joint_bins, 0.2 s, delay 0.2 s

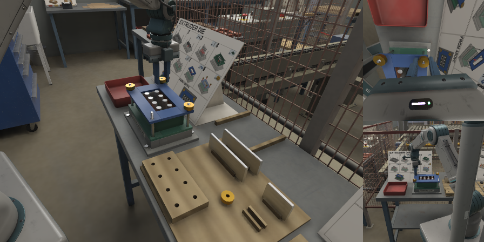R joints -11 37 -4 81 3 63 111, 636 88 117, -1 0 -100, 97 -26 -1, 27. Torso joints 505. Base. Camera 143 -404 427, 64 51 -57, 64 -76 3

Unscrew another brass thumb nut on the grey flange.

141 129 147 128 116 128 47 42 128 128 128 128
